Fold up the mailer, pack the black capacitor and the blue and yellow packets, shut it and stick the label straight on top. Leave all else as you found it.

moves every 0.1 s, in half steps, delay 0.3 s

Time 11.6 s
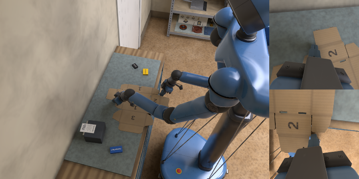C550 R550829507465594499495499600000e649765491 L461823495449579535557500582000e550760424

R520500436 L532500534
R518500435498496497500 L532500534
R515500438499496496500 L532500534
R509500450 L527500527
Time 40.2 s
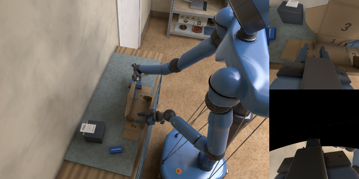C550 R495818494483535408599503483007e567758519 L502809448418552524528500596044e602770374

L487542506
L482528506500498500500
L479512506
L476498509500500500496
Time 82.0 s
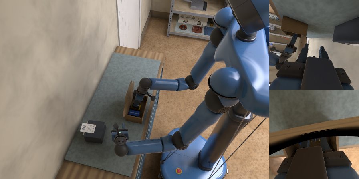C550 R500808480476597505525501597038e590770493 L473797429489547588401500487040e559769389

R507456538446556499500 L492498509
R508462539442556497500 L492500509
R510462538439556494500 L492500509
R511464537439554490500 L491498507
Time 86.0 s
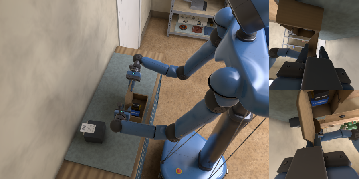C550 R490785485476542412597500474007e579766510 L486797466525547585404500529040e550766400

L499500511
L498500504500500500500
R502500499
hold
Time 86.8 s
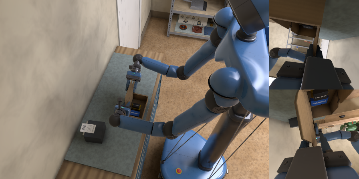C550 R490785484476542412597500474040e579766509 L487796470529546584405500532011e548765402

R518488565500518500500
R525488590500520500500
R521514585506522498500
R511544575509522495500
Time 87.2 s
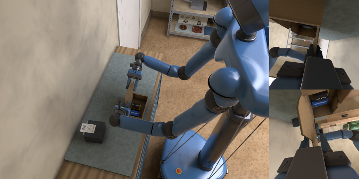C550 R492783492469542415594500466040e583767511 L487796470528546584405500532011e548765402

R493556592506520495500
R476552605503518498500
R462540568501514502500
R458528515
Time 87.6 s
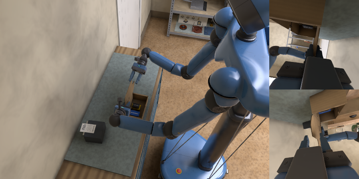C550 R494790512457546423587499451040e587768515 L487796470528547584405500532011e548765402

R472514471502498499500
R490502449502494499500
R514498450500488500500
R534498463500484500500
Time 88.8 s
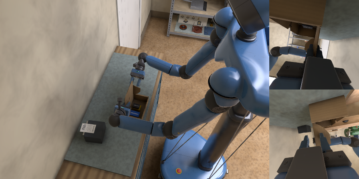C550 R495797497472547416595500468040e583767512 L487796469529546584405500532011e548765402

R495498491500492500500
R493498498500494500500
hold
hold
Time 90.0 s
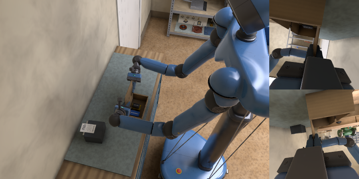C550 R492797491482546413598500479007e577764512 L487796470529547584405500532011e548765402

hold
hold
hold
R500498500
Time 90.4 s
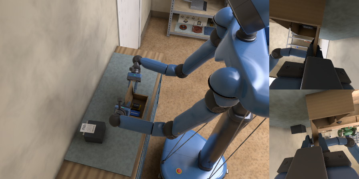C550 R492797492481546413598500478030e577764512 L487796470528547584405500532011e548765402

R502496506
R505488519
R507480535
R512470554501498502500
R515464564505496506491
R513470546519486524500 L503500498501500504500
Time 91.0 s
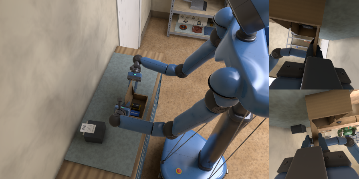C550 R493794496481546413598500478030e577764514 L487796470528547584405500532011e548765402

R509480518533472542483 L506500498502500509500
R505488496544464552500 L510500497506500521500
R503492485545464554490 L516502495510500535500
R504492479543464555500 L522506493516500549500
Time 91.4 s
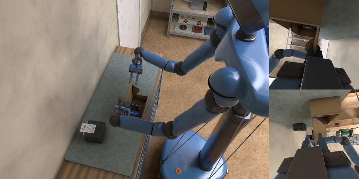C550 R496788506481552417598514487025e577764517 L487796470527547584405498532010e549765402

R506490475543462555495 L524508491518500555500
R505490468542460553500 L525512493519500556500
R505490458542460553500 L522514493519500556500
R507490444541460552500 L516514495517500548500
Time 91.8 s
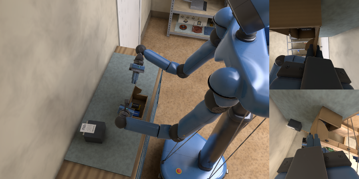C550 R496786502476569432582552524000e582767511 L491797468513546588410468530011e563770398

R511488433541458549500 L512512496514500537500
R511488430541458549500 L508508497509500524500
R509486434541458549500 L504504499505500509500
R507484438542458551500
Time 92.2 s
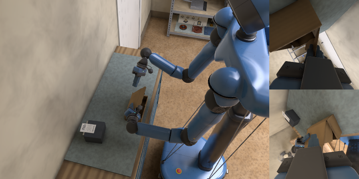C550 R498784492465577447544564564000e591770503 L495800467497537593430433524011e576773396

R507484441542458551500
R507482444542458551500
R508482448541458549500
R512490450539462546500
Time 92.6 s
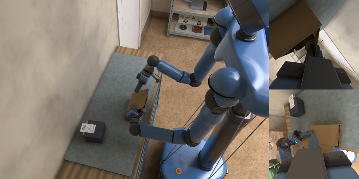C550 R500781477450576459496546589000e602772498 L496801467494534594435427523011e577773395

R518500455532466541500
R522512470520480525500
R522522485507494509500
R513516494
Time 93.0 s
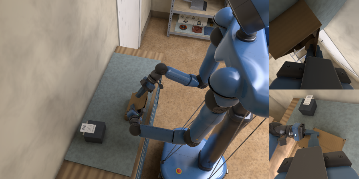C550 R503778466436567463458509590000e614773498 L496801467494534594435427523011e577773395

hold
hold
R500500500
R503502500
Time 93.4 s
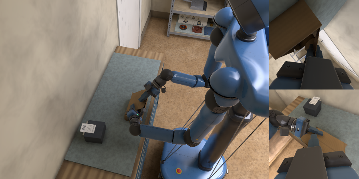C550 R506781463432564464453500588000e619773499 L496801467494535594435427523011e577773395

R514514499499498498500
R526528495499496498500
R527538489500496500500
R524544481 L497498500502500499500
R513550484 L497496500502500499500
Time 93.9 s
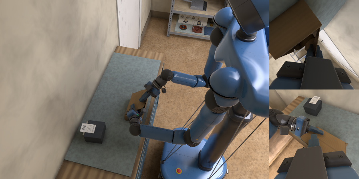C550 R508783463433564463452501588000e622773499 L496801467494535594435427523011e577773395

R502554493 L497496500503500500500
R501562504 L497498500504500505500
R506566511 L499498498505498509500
R504554512 L502500499506498513500
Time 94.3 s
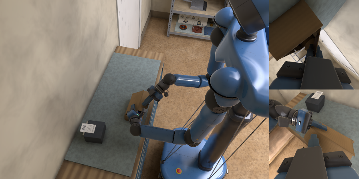C550 R512792460433563462451500587000e627772501 L496802467494534594437426523011e577773395

R500534510 L506504498508500519500
R501528507 L509504498509502521500
R501520504 L508504497508502519500
R501514502 L506504495506502513500
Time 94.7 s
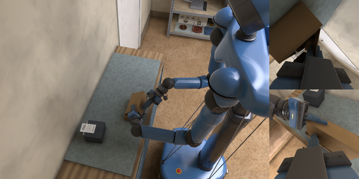C550 R512802462433564461450500587000e629772501 L496803467490531595445419520011e580773395

R501508502 L505504496505502509500
R508498501 L506502498503502508500
R518484501 L506502498503502508500
R524460501 L505504496505502509500
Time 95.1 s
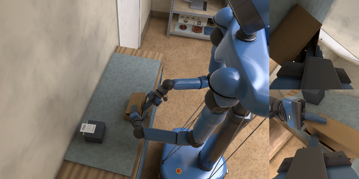C550 R512805462434564461450501587000e630772501 L497804467486525596456412517011e582773394

R524444504 L503504498503500508500
R506446511 L503504498502500506500
R485456517 L503504498502500506500
R470476521
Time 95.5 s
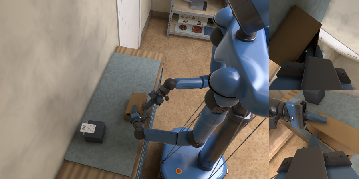C550 R517800462434564462450500587000e634771502 L498804467485522596462409515011e582773394

R460496524
R450514524
R450526521
R470518514
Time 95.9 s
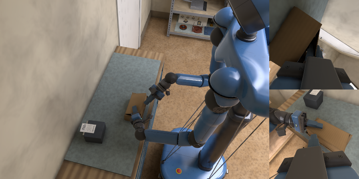C550 R513792466434564462450500587000e628772499 L498805466485522596464408515011e583773394

R491506505
hold
hold
hold
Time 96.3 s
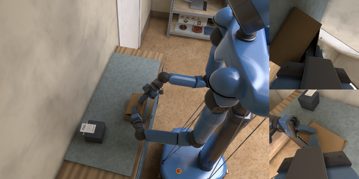C550 R505796470434564462450501587000e622773498 L498805467485522596464408515011e583773394

hold
R503508498
R505514496500502500500
R505514496
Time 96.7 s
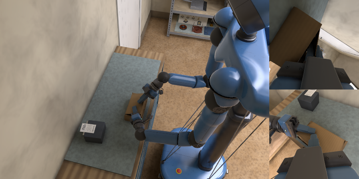C550 R505796470434564462450500587000e622773498 L498805466485522596464408515011e583773394

R503510498 L500498500503500500510
R503510498 L498496501502500499507
L498496501
hold
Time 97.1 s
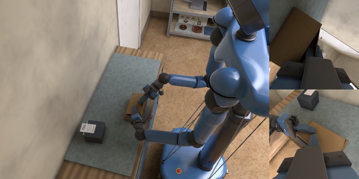C550 R505798469433564462451500587000e623773498 L498805466485522596465408515011e583773394

hold
L499496493
L502494480
R503506500 L507488457
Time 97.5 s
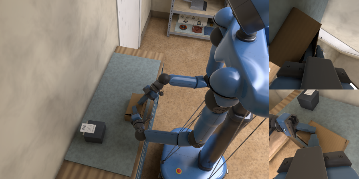C550 R505799469433564462451500587000e624773498 L498805466485521597464408515018e583773394

R504506499 L511484433
R507512499 L511478417
R507516499 L512478415
R507522499 L510482426
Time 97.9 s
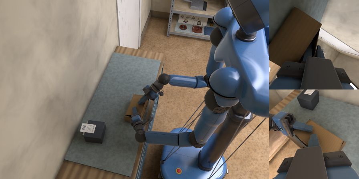C550 R505799469433563462451501587000e624773499 L499804460485521596464408515018e586773393

R509526498 L508484443
R508530497 L504478463
R508530497 L502476480
R509532495 L500482490
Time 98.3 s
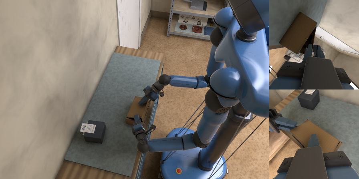C550 R506801469433563462451500587000e625772499 L502800443485522596464408515018e589773394

R509538495
R509540495
R509542495
R509544495
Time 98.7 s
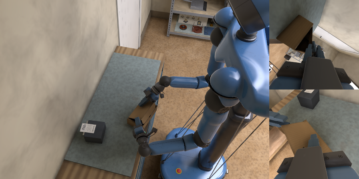C550 R506802468431562462452500588000e626772499 L503797439485522596464408515019e589773394

hold
hold
R509534495504498492500 L500496500
R508524497502498493500 L500498500502500499500
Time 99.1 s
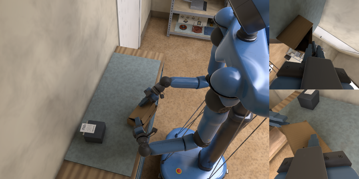C550 R506803468430560462452499588000e627772499 L503797439485522596464408516019e589773394

R505518496501500494500
R503512498 L499498496
R503510498502498496500 L498498491
L497500487500500500500
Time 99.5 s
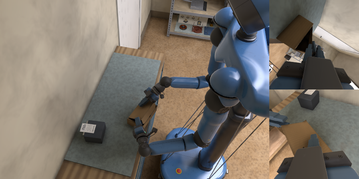C550 R506803468429560462453499588000e627772499 L503797439485522596464408516018e590773394

R503512498 L496502482
L495504478
R502508499 L493504472
R503512498 L490504467
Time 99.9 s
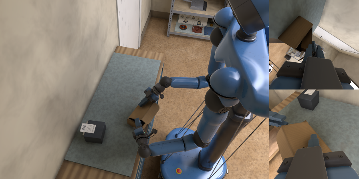C550 R507803468430561462452499588000e627772499 L502797436485522596465408516018e589773394

R503516498 L490506467
R503518498 L492506471
R504518499 L495502478
R504518499 L499502486
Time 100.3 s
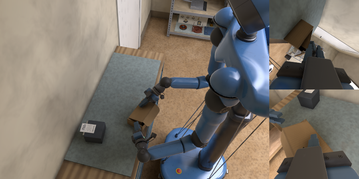C550 R507804468430561462452499588000e627772499 L501798429485522596464408515018e586773394

R504518499 L499502493
R504520499 L499500498
R503524500
R503526500
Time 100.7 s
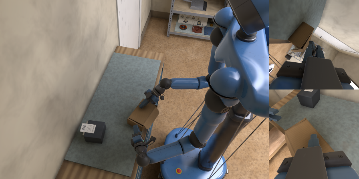C550 R507806467430560462452499588000e628772499 L500798425485522596464408515018e584773393

R506526501501500494500
R506526501
hold
hold
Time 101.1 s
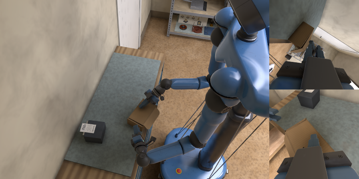C550 R507806467429559462452499588000e628772499 L500798425485522596464408516018e584773393

hold
hold
L494502502
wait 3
R503520500501500494500 L514494502497508515496
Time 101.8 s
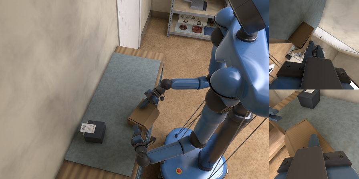C550 R507806467429559462452499588000e628772499 L500798426485522596464408516018e584773393

R503514500502500496500 L532486502490516533491
R502508499500500497500 L551480506486524550500
R500504500500500497500 L560476509481530560489
R500502500 L561474513481534566500
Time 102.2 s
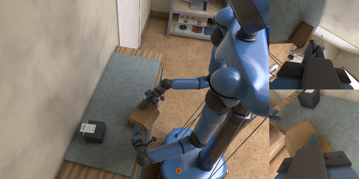C550 R507806467428558462452499588000e628772499 L503797426488524596477405521018e586773394

R500500500498500494500 L555476518481536566495
R497496500497500490500 L544478524480538564500
R496496501497500487500 L534482530478540563500
R497496502495500484500 L526488536477542561500
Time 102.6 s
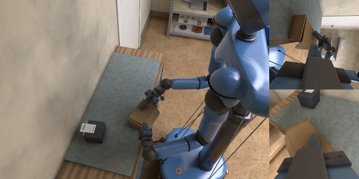C550 R507806467429559461452501588000e628772499 L516791429497535594530411534000e595773396

R497494502494500482500 L519490541477542561500
R495492504494500482500 L517496545479544560500
R495492504495500484500 L519500546479548557500
R494492502495498484500 L522504547478548556500
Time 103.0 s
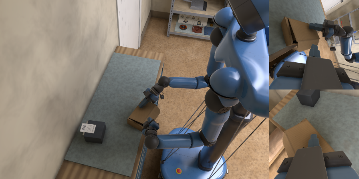C550 R506804467437566459453509588000e623773498 L522788437505552585577444530000e598772395

R494494502496498485500 L522506544478546553500
R497496502497500490500 L520508535482538542500
R498498501498500494500 L515506526488528530500
L508502514495514517500
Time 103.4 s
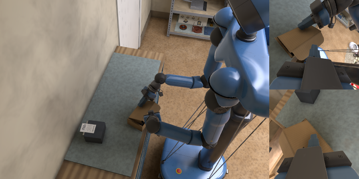C550 R505803468445571456454518587000e616773498 L527789447507569572599486504000e597772391

hold
L500500500500500500500
hold
R500500500 L500502500
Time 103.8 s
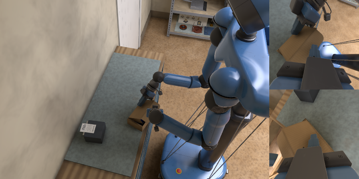C550 R505802468447572455455520587000e615773498 L529790451506574567600500491000e598772390

L503510500
L503518500
L501522502
L497524502
L494522505
L489522509
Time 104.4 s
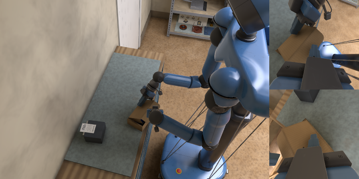C550 R505802468447572455455520587000e615773498 L529793451506574567600500491000e599772389

L486520508
L485516510
L483512511
L483508511
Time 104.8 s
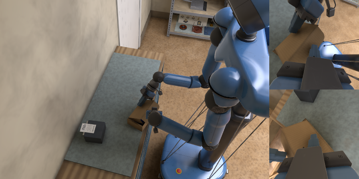C550 R505802468447572456455520587000e615773498 L527798452506574567600500491000e598772390

L486504508
L492502506
L495502504
L497502502500500500500
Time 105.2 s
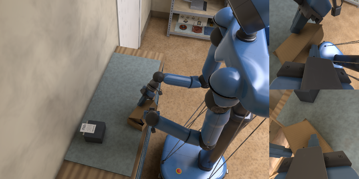C550 R505802468447572456455520587000e615773498 L524800454507574567600499491000e594773390

hold
hold
R502502499 L497502502
R502502499501500502500 L497506502
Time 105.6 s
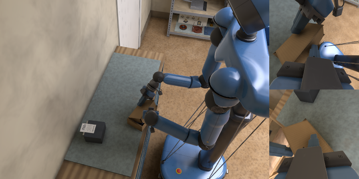C550 R505802468447572456455520587000e615773498 L524800454507574567600499491000e594773391

R503504498502500503500 L498510501
R505506496504500505500 L498510501
R505506496504498505500 L500512500
R505506496505498506500 L502514499
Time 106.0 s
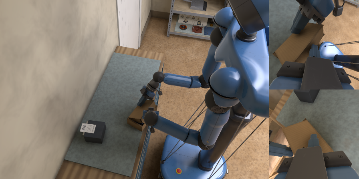C550 R505802468446572456455519587000e616773498 L524801454507574567600499490000e594773390

R505508496505500506500 L503514498
R506512498505500506500 L505518496
R506514498507500505500 L503516498
R505512496507498505500 L502502499
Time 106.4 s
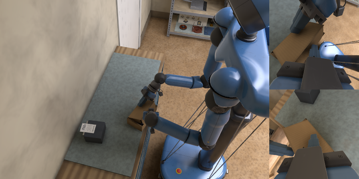C550 R505803468442570459454513588000e619773498 L524803454507574567600500490000e596772390

R505514496506498508500 L503496495
R506516498506500508500 L509496488
R506514498508500507500 L511498479
R503508498506500508500 L512502467
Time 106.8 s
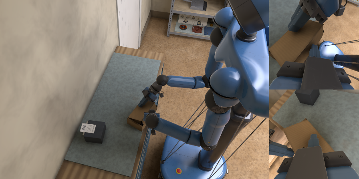C550 R506803467437568461453507588000e622773499 L526805453507574567600499490000e597772390

R503510498507500509500 L504510463
R502512499509500511500 L496520462
R502514499507500509500 L485526468
R503520500508500507500 L480530475
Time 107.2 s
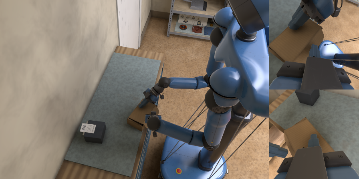C550 R507806467433565464453500588000e626772499 L528805448506574567600500491000e602772390

R503526500 L479528483
R504530502 L481524489
R504534502 L488514494
R504536502
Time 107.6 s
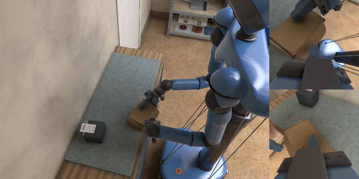C550 R507806467427561468453491588000e628772500 L525811441507574567600499491000e600772392

hold
hold
R503526500502500493500 L501492502
R502518499502500496500 L508482504498500501500
